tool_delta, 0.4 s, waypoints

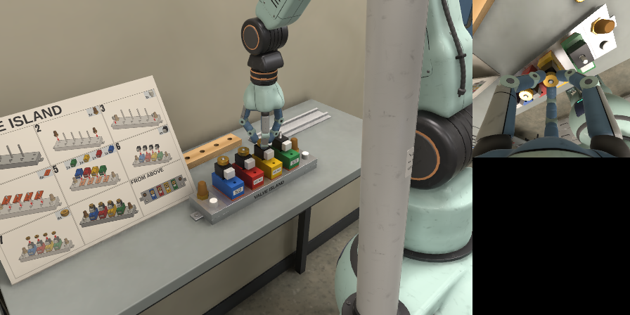R 50 471 815, -1 100 0, 89 0 -46, 20, tips 0 -18 146, 15 9 147, -15 9 146. Base. Camera 586, -2 54 84, 100 3 0

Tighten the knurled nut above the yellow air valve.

R499500500500500523505t500496500i503502500m497502500 B500500500
